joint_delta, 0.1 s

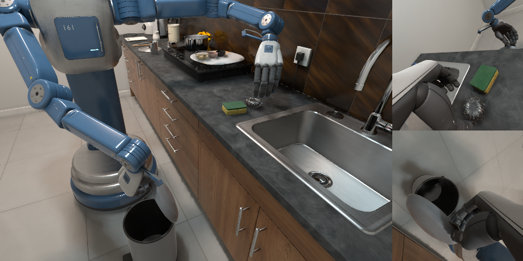R joints 53 -9 -52 34 50 -101 109, 701 128 589, -50 58 -64, -6 -76 -64, 7, tips 22 61 175, 30 92 178, 6 86 177, -18 84 173, -39 88 155. L joints 112 83 -118 84 120 -56 -49, 676 664 913, 1 0 -100, -78 62 -1, 95, tips 21 -8 177, 30 -124 178, 6 -125 178, -18 -125 173, -39 -128 154. Torso joints 296. Camera 1396 16 1280, -76 36 -54, 43 90 0

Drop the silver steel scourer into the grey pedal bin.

R500500500500500500500493t500503499i500497500m500498500r500500500l500501500 L497512499517484515529500t500500500i500500500m500500500r500501500l500500501
